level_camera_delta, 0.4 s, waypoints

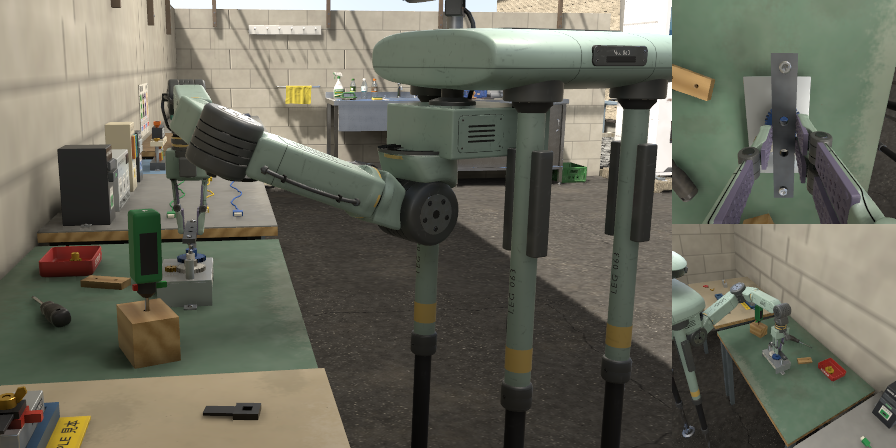R -284 310 1470, -1 100 0, 99 0 14, 24. Base. Camera 444, 0 21 98, 100 0 0

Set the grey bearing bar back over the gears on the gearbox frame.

R504516475500499499478 B500500500
